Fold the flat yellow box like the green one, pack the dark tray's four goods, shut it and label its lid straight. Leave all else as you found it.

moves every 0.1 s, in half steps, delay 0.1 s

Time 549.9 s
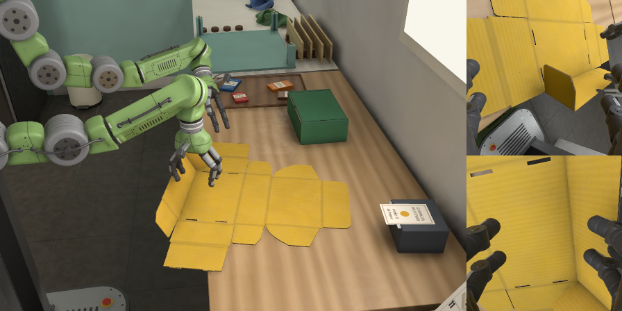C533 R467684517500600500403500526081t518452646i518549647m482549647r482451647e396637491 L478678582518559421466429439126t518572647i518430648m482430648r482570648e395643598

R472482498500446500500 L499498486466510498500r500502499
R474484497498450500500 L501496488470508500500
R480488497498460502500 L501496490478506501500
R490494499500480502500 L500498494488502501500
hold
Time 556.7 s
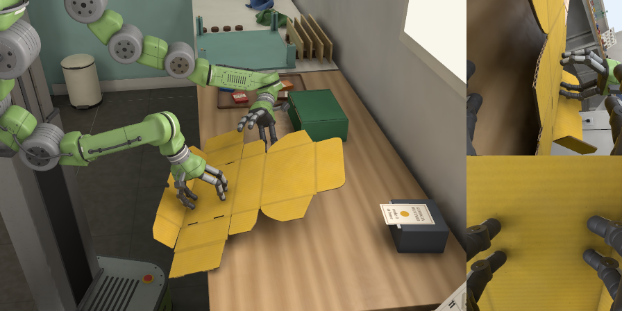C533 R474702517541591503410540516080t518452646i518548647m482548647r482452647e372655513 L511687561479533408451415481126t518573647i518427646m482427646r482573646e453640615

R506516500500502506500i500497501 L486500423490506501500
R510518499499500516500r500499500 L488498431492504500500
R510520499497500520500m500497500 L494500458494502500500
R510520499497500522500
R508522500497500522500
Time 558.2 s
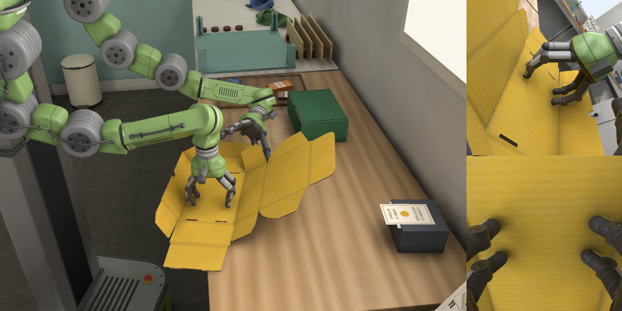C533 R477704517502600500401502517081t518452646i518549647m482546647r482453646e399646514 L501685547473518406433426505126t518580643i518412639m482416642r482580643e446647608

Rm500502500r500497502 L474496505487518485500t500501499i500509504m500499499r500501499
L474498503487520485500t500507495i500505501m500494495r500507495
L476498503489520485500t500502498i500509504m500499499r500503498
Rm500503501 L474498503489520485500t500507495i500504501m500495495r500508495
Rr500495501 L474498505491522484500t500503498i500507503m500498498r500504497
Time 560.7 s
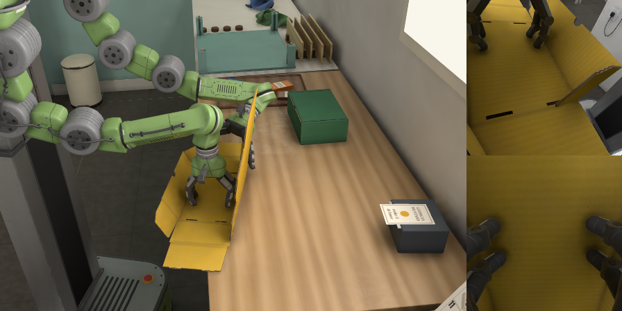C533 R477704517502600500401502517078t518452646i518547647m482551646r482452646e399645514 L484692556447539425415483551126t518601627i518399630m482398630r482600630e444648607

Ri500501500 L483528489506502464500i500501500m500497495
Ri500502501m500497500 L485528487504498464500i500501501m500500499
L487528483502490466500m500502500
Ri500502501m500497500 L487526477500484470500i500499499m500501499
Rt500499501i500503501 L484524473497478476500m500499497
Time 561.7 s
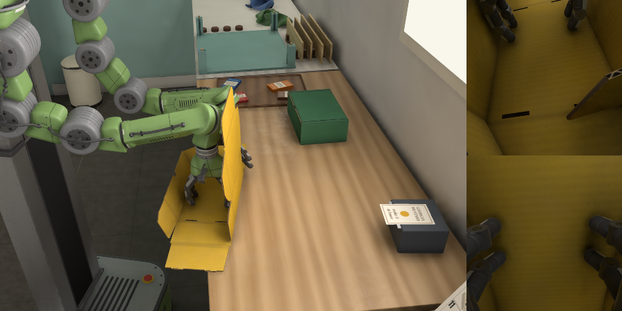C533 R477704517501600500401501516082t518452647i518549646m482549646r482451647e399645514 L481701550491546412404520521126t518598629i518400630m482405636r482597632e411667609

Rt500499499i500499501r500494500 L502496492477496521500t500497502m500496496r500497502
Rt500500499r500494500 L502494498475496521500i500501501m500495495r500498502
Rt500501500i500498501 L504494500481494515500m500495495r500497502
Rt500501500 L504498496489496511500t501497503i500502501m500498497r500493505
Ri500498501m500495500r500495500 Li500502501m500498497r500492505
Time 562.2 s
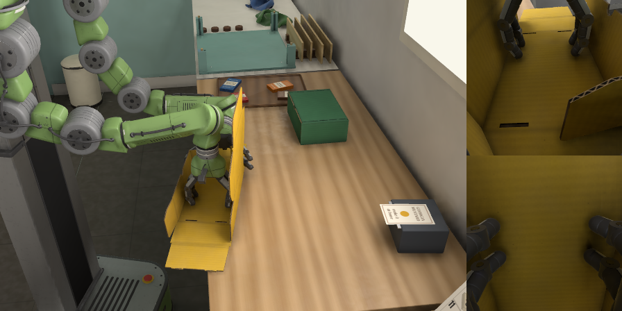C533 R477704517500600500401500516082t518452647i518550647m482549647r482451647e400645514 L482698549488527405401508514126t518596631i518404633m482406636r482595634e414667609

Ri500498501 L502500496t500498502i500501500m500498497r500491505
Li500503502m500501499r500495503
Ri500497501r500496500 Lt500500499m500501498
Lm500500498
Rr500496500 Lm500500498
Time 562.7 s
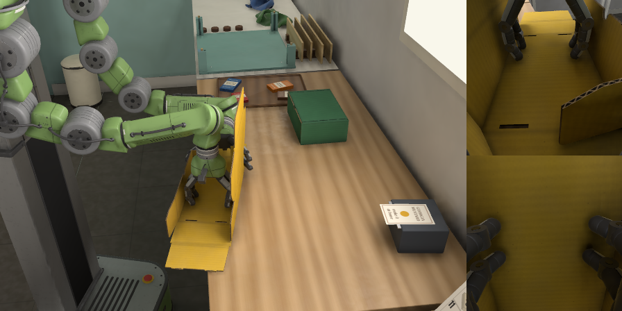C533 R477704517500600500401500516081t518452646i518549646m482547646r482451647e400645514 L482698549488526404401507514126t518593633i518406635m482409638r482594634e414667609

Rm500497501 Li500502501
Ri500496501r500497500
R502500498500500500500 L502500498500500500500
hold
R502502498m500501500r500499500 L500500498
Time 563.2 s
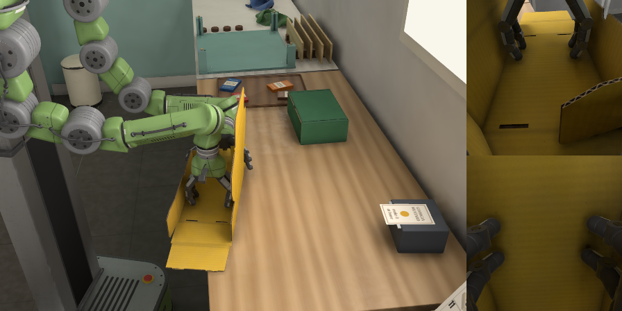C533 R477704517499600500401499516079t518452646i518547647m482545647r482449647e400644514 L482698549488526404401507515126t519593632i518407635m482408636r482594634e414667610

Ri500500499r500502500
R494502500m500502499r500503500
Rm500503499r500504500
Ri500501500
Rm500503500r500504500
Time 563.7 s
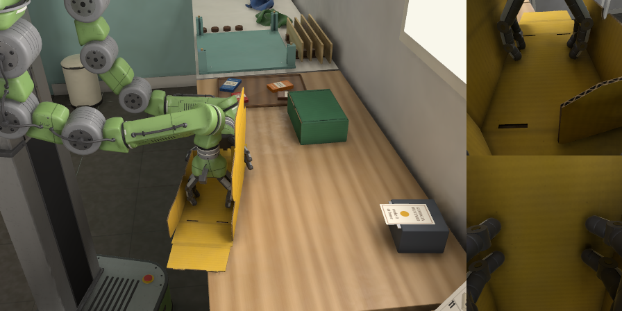C533 R477704517500600500401500516078t518452646i518547646m482547646r482450646e400644514 L482698549488526404401507515126t519593632i518407635m482408636r482593635e414667610

Ri500502500m500501500
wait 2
Ri500502501r500502501
Ri500503501
R496502500
R494512500 L498502500
R492522500 L496502500498498502500
R490524501500500500500
R490524501i500503501
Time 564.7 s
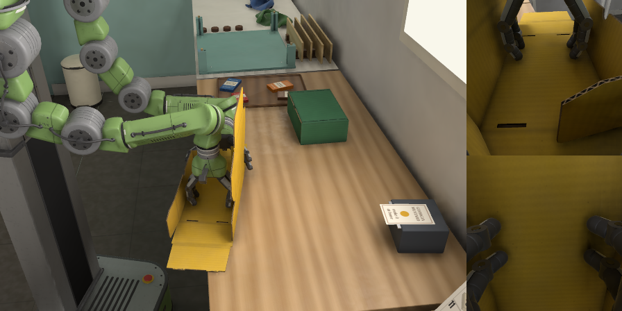C533 R477704517501600500401501516079t518452646i518548646m482548646r482453647e400645514 L482698549488525404401506514126t519593632i518407635m482408636r482593635e414667610

Rm500500501r500501500 L502502498500500500500t500498502i500503502m500502501r500495503
hold
L500500498
hold
Rm500499501r500500501
hold
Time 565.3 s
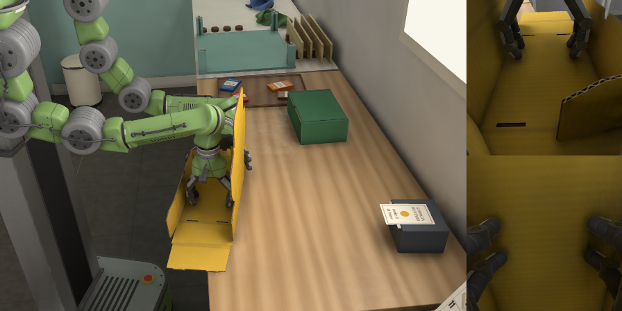C533 R477704517500600500401500516079t518452646i518547646m482548646r482453646e400645514 L482698549488526404401506514126t519592634i518408636m482410637r482592636e414667610

Ri500504501
hold
Rm500499501
hold
Rr500499500
Ri500505501
hold
Ri500505502r500499501
R490522501t500499500i500506502r500498501
R490504497
R489480487502496498500m500500501
R488468461508496496500i500506500m500501500
R486466433514498495500i500499499
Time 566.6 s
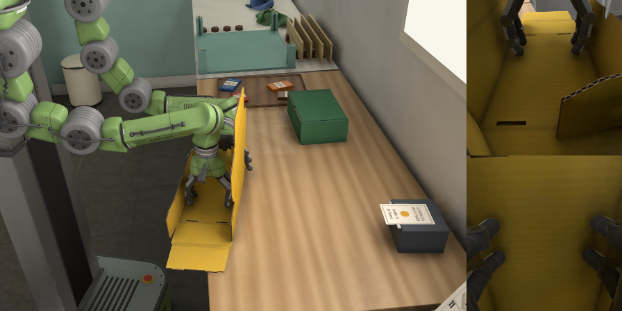C533 R476702515500600501401500514085t518451646i518552648m482548647r482450647e399644514 L482698549488525404401506514126t519592634i518409636m482410637r482592636e414667610

R483482411520498497500i500496498r500501499
R484494399524498497500i500496499
R484502395526500497500
R484502395524500497500
R484504397524500497500
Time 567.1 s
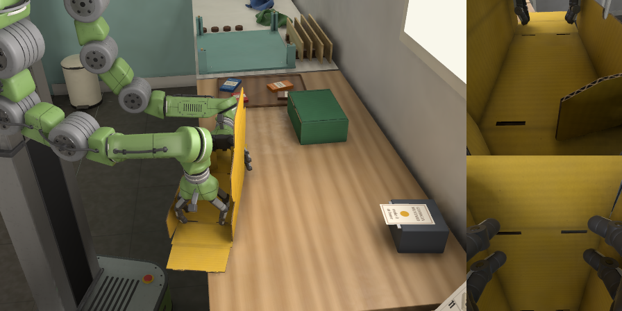C533 R472699491503598522401500513082t518451646i518549647m482548647r482452646e397643504 L482698549488525404401506514126t519592634i518409636m482410637r482591636e414667610

R484502397524500497500
R485502405522500497500
R487500417518500497500
R491500446512500497500
R495500480
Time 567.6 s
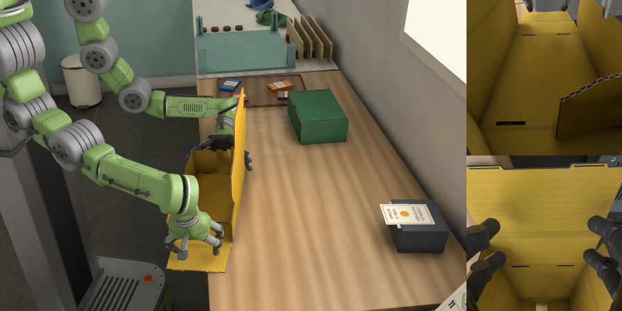C533 R469700466506591541401501513081t518451646i518549647m482548647r482452646e403639488 L482698549488526404401506514126t519592634i518409636m482410637r482591636e414667610

R496500500
hold
hold
Lt500494505i500509504m500507503r500490505
hold
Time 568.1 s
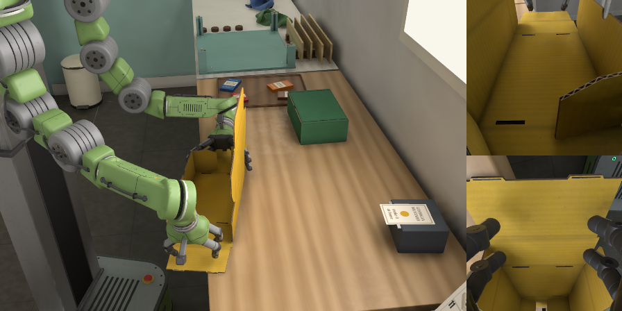C533 R469700465506590542401501513081t518451646i518549647m482548647r482452646e404638486 L482698549488525404401506514126t519591634i518409636m482410637r482591636e414667610

R500500502
Lm500503501
Lt500498501i500506503m500504501r500492504
Lt500499500i500504502m500502500r500493503
R500496502 L498498502t500501499i500501501m500499499r500495502
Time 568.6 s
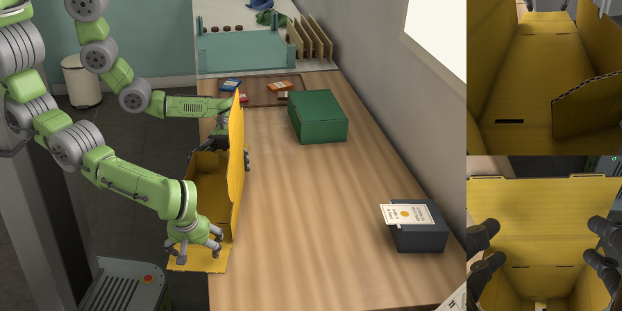C533 R469700465506591542401501513081t518451646i518549647m482548647r482452646e404638486 L482698549488525404401506514126t519585639i518415639m482417640r482587638e414667610

R500496502500500502500 Lt500503498i500499499m500497498r500498501
R500496502 L500498502i500498499m500496498
Lt500503499i500496498m500494498r500503498
Li500496499m500496499r500503499
Lr500503499
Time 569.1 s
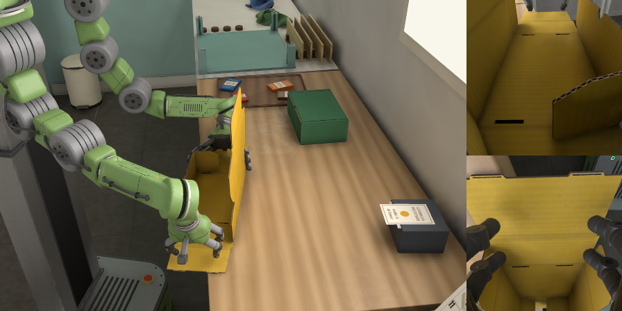C533 R469699465505591542401500513081t518451646i518549647m482548647r482452646e405638486 L482698549488525404401506514126t519589637i518411636m482411637r482589637e414667610

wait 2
Li500502501r500498500
R498498500 Li500503502r500498501
Lt500499501
Li500503502
Lt499498501i500504502r500498501
hold
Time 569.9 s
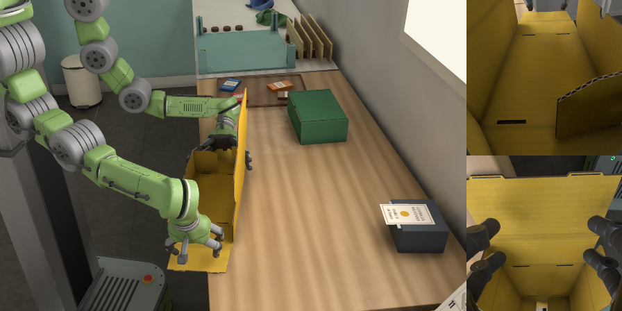C533 R469699465505591542401500513081t518451646i518549647m482548647r482452646e405638486 L482698549488525404401506514126t519590637i518409636m482411637r482591636e414667610

Lr500498501
Lt500499500r500498501
L496500500
R496498500 L494498500i500503502
Lr500497502
L496498502
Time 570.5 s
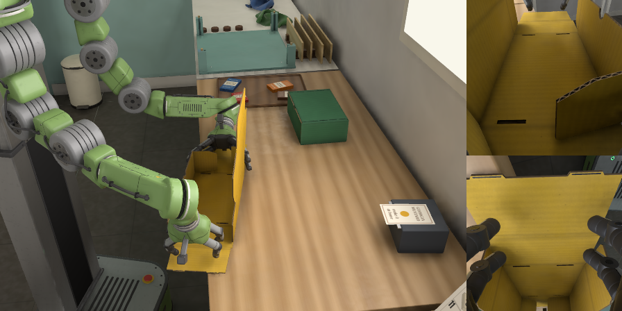C533 R469699465505591542401500513081t518451646i518549647m482548647r482452646e404638486 L482698549488526404401506514126t518589637i518410636m482411637r482590636e413667610

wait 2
Lt501500500
Rt500492500i500508500m500509499r500491500
Rt500473496i500527496m500527496r500473497
Rt500460489i500543488m500543488r500457489
Rt500459482i500544483m500543483r500457483
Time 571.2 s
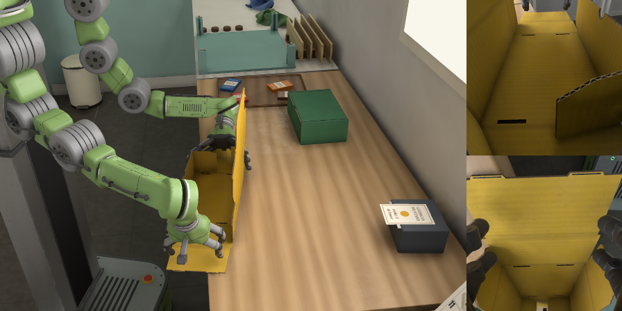C533 R469699465505591542401500513116t519433645i518565646m482565646r482434646e404638486 L482698549488525404401506514126t519589637i518411637m482411637r482590637e413667610

Ri500529485m500529485r500471485
Rt500487491r500486490 Lt500501501r500497502
Rm500505496
Rt500495494 Lr500496502
Lt499499500
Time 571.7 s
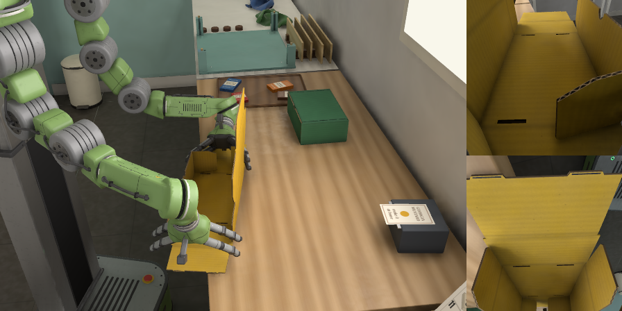C533 R469699465505591542401500513126t519399628i518602629m482602629r482398629e404638486 L482698549488525404401506514126t519591637i518411637m482411637r482590637e413667610

hold
R498498506
R501500526 Lt500499500
R505502546
R505504558
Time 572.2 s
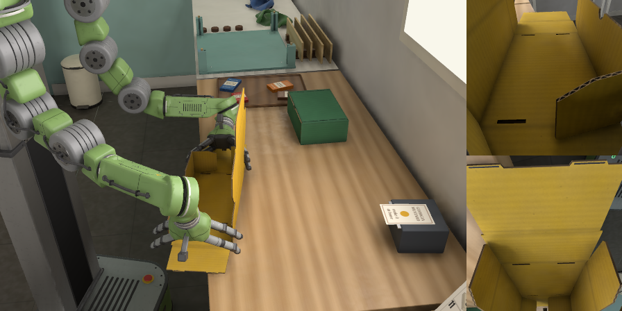C533 R469699469506591542401500513126t519400627i518602629m482603629r482398629e404638487 L482698549488525404401506514126t518589637i518411637m482411637r482589637e413667610

R505504556t500502502i500497502m500497502r500503502
R505502544t500504503i500495504m500495504r500505504
R504500530t500503502i500498501m500498501r500502502
R501500516t500504503i500496501m500495502r500499499
R500498508t500504504i500497501m500502498r500499499
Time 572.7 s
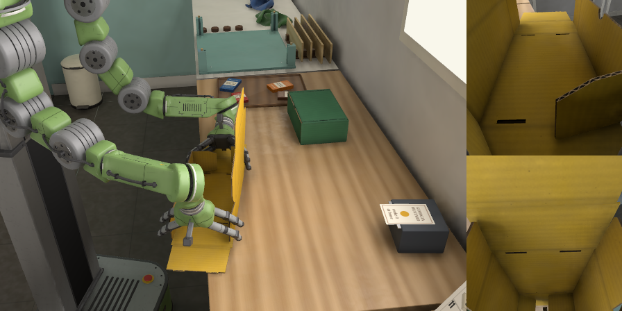C533 R471700480506591542401500513126t519403630i518598632m482599631r482400630e402641493 L482698549488525404401506514126t518589637i518411637m482411637r482589637e413667610

Ri500495502r500499499
R500494504t500504503i500495503
R500492502t500505504i500495504
R500492500i500495504m500501499
Rt500504503i500494504
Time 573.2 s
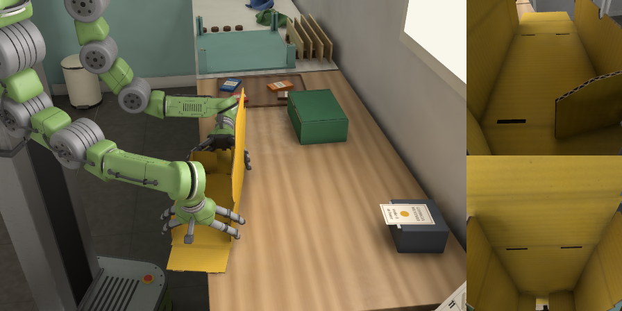C533 R472699480505591542401500513126t519410636i518591636m482600630r482399629e402641494 L482698549488525404401506514126t518589637i518411637m482411637r482589637e413667610

R500494498t500506504i500493504
Rt500509506i500494504 Lr500497501
R498494500t500505504i500493505
Rt500507505i500496503
R500496502t500502500i500493503m500492505r500507505
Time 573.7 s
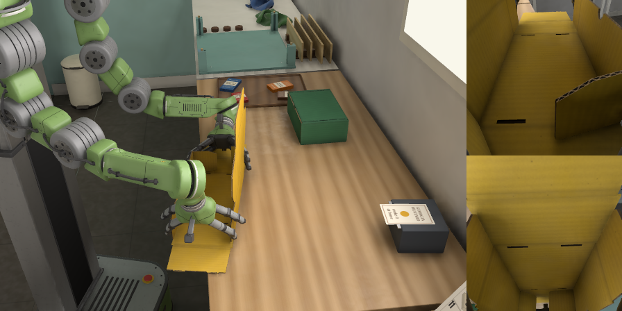C533 R472698480505591542401500513126t519418642i518583642m482600630r482399629e402641494 L482698549488525404401506514126t518589637i518411637m482411637r482589636e413667610

Rt500508502i500484505m500484510r500516510 Li500502501
Rt500512503i500475507m500477513r500523514 Lr500498502
R498498500t500512504m500481511r500519511
Rt500515506i500477506m500478508r500523508
R498498502t500513505i500481505m500481506r500520506
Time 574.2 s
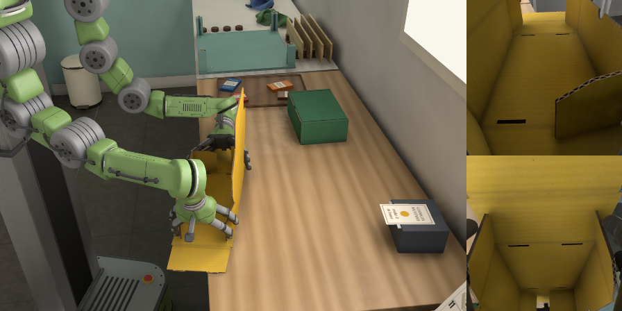C533 R472698480506591542401500513113t519432646i518561648m482577644r482420643e402640494 L482698549488525404401506514126t518589637i518411637m482411637r482590637e413667610

Rt500514504i500480502m500479505r500522506
Rt500514501i500483499m500482505r500520506
R498500504t500513499i500485497m500481505r500521506
Rt500510497i500491496m500483504r500518504
Rt500484496i500527496m500508496r500494496
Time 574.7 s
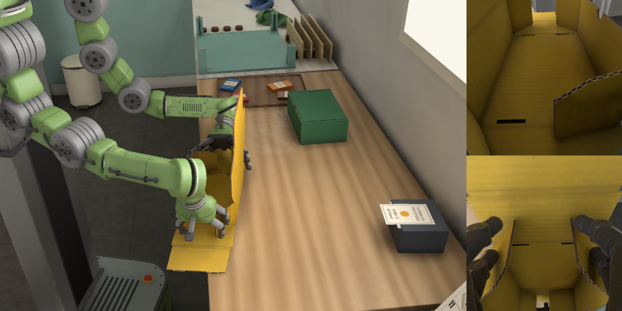C533 R472698481506591542401500513064t519454650i518534650m482554651r482445651e402640494 L482698549488525404401506514126t518589637i518411637m482411637r482589637e413667610

Rt500479497i500533497m500517493r500485494
Ri500528498m500519493r500483494
Rt500492499m500513495r500488496 Li500501501
hold
Rm500499501r500499500
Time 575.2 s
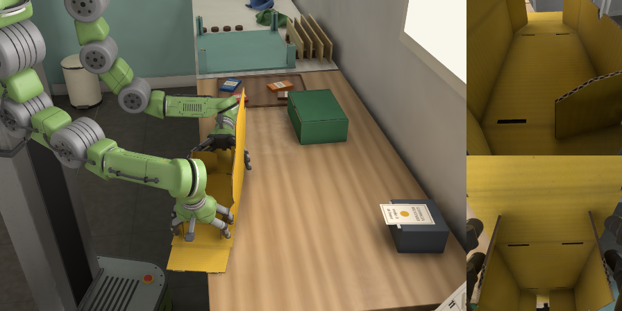C533 R472698481505591542401500513115t519434647i518565647m482571644r482430645e402640494 L482698549488525404401506514126t518589637i518411637m482411637r482590637e413667610

R498498500t500501500m500495502r500504502
Rm500494503r500506503
Rt500501500m500494502r500506502 L500500500
Rt500501500i500498500 L502500498
R500500502t500503500i500497500m500498501r500502501 L502500498r500497501
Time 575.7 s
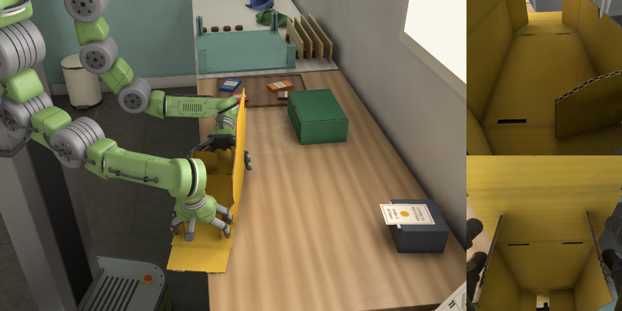C533 R472698481506591542401500513115t519435647i518565647m482567646r482432646e402640494 L482698549488525404401506514126t518589637i518410637m482411637r482590637e414667610

R500500504i500496500 Lr500497501
R498500506t500503500i500496500
R498500506t500504500i500496500m500499500r500501500
R498500506t500508500i500496500r500501500
R498500506t500508500i500496500
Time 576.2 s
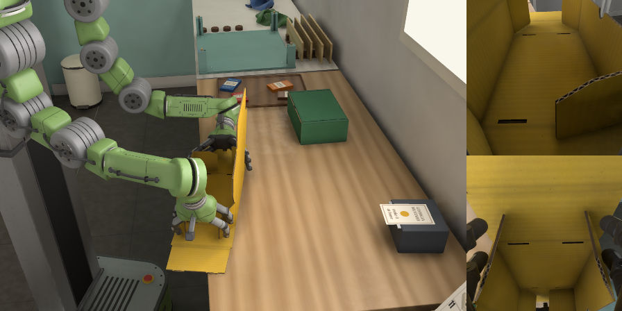C533 R472698481506591542401500513103t519440647i518559647m482567646r482432646e402641494 L482698549488525404401506514126t518589637i518410637m482411637r482590636e414667610

R500500508t500507500i500496500
R501500510t500505500i500494500 Lr500496503
R499500512
R499500516t500503500i500494500
R501498520
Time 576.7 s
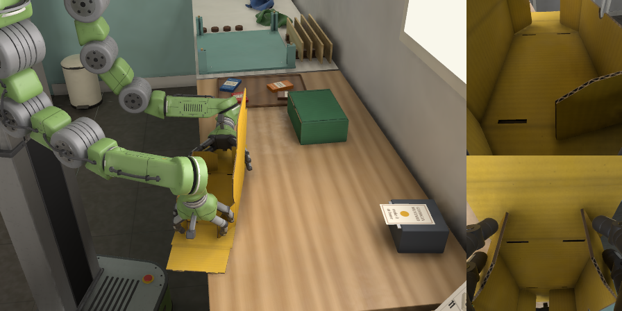C533 R473698483505591542401500513087t519450647i518552647m482568646r482432646e402641495 L482698549488525404401506514126t518589637i518410637m482411637r482590636e414667610

R501498524t500503500i500494500
R502498532
R502500540t500502500i500496500
R505500548t500502500 Li500505502r500496502
R505498556t500493500m500494502r500504501 Li500507504
